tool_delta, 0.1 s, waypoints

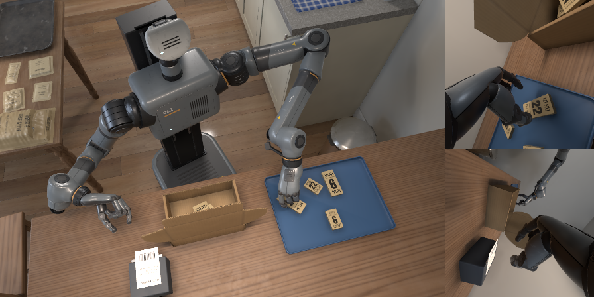R -353 1000 270, 48 34 -81, 87 -15 46, 20, tips 17 22 124, 26 71 125, 6 44 75, -13 40 67. L 204 1069 385, 30 95 -14, 30 4 95, 38, tips 17 -9 124, 27 -83 125, 6 -44 74, -13 -40 67. Base. Camera 1147, -2 88 47, 100 3 0

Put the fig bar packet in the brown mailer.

R500501500500500499499t500500500i500500500m500500500r500500500 L495503511505494507499t500500500i500500500m500500499r500499499 B500500500
